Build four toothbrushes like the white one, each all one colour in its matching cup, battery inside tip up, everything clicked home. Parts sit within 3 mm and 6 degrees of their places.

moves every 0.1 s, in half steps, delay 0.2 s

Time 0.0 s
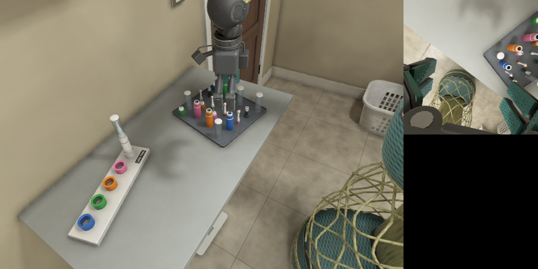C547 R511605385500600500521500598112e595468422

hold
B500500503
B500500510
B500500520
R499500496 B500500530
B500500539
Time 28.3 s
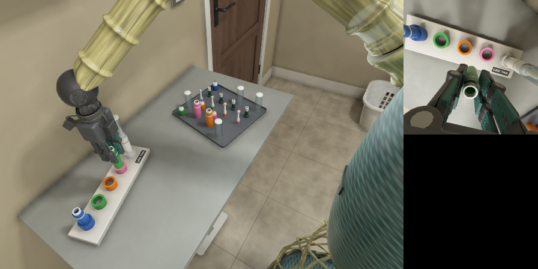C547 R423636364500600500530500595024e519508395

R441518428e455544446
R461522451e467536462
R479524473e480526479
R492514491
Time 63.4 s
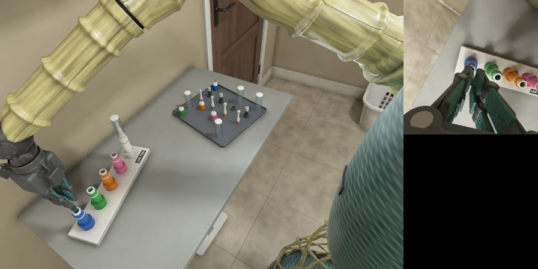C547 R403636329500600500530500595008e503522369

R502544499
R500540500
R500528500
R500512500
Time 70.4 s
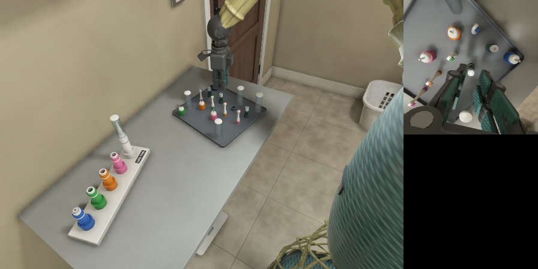C547 R511652466500600500535500594024e594507455

R499520498500500500500
R501510497
hold
hold
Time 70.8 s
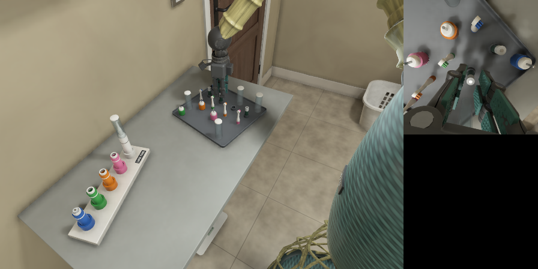C547 R511661466500600500535500594024e589512457

R500498500500500500476
hold
hold
hold
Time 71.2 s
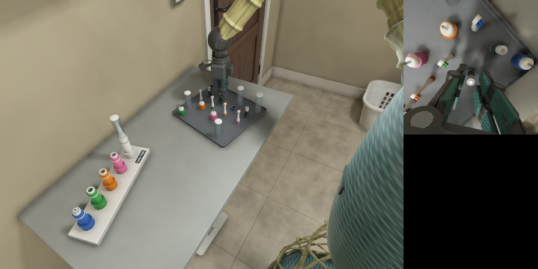C547 R511661466500600500535500594024e589512457

hold
hold
R499484498
R499466498
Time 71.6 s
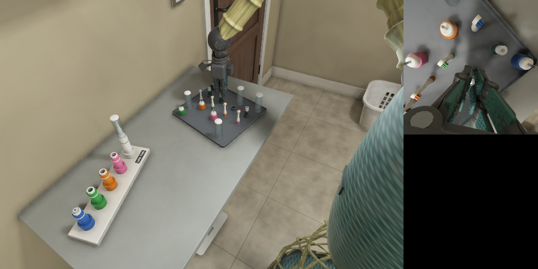C547 R511661466500600500535500594008e589512457

R501440497e535474492
R499420494e544466487
R486416481e528462480
R468424463e502462473
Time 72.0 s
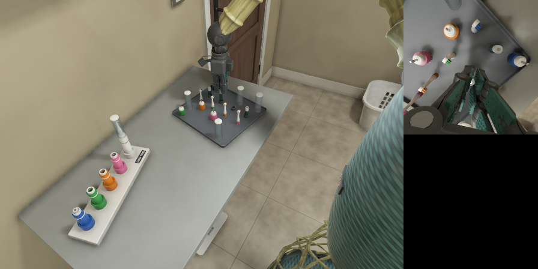C547 R511654466500600500535500594008e593509456

R448440443e473466467
R436456427500498500500e453472466
R432472420e438478465
R432482420e434484466
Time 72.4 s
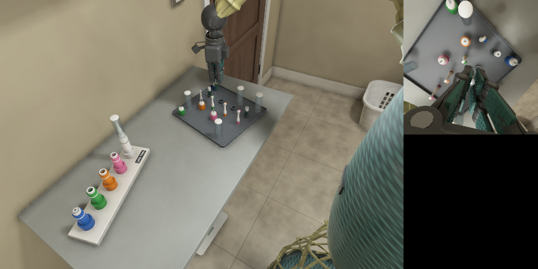C547 R505638458500600500535500594007e595500450

R431488418e434488466
R430490417e430490463
R428488418500498500500e431492460
R428488418e433496459
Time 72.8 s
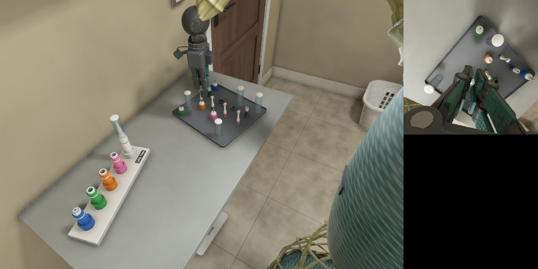C547 R490634441500600500535500594007e580496442

R430490417e434498458
R431490418e436498457
R430490417e435500456
R428488418499498503500
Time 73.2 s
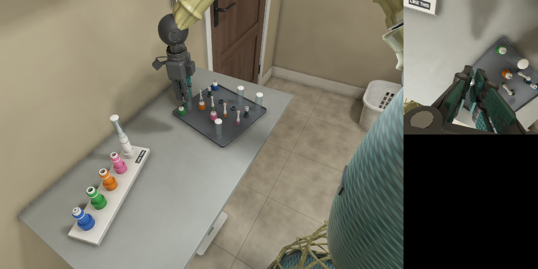C547 R474632423501600501534499594007e565495433

R431490418
R431490418
R431490418500498500500e441512454
R428490418
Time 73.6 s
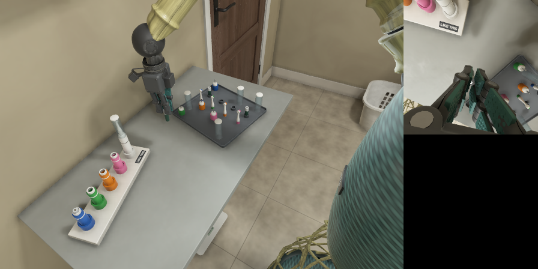C547 R459630405500600500533500594007e551495422

R429490419
R431490418
R431488418e446520451
R428488418
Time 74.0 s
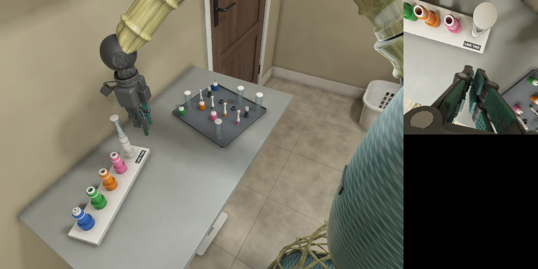C547 R444628387501600500532499595007e538497410

R429492419498498501500
R431492418
R430490417e451530443
R431492418e451534443
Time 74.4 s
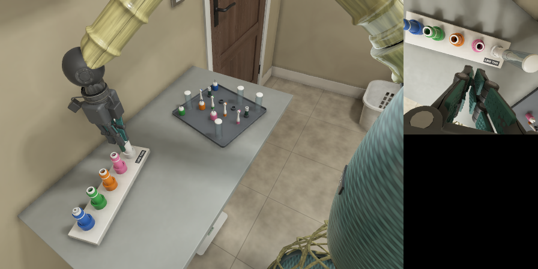C547 R428626370501600500531500595007e526502398

R434500423501498502500e451536443
R440508434e456538447
R459516453
R479518473
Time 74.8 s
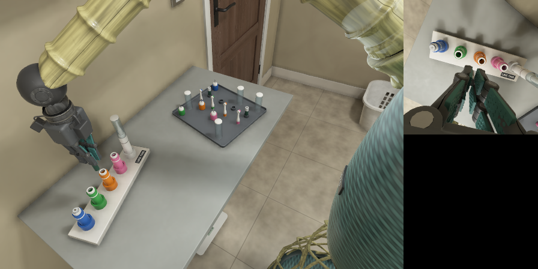C547 R414625352501600500531500595007e514509386

R493512493
hold
hold
hold
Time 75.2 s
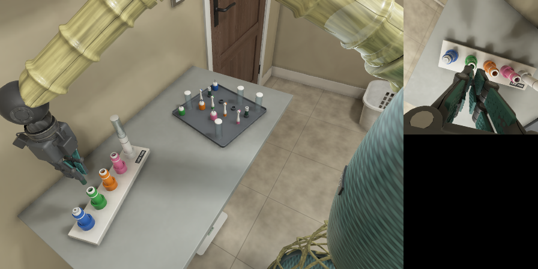C547 R408628345500600500530500595007e509514380

hold
R500500500
R501500502
hold
R501500502
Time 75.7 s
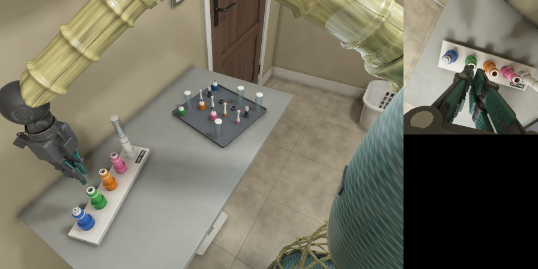C547 R408628345500600500530500595007e509514380

hold
hold
hold
R500516500
R500532500
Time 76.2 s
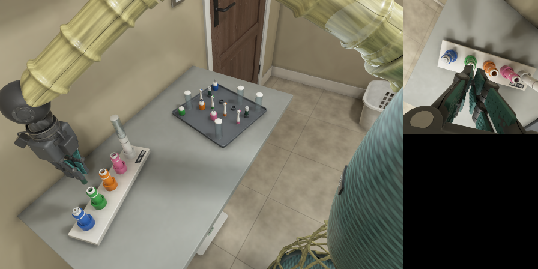C547 R408628345500600500530500595007e510514380

R500542500
R500542500
R502536499
R500530500
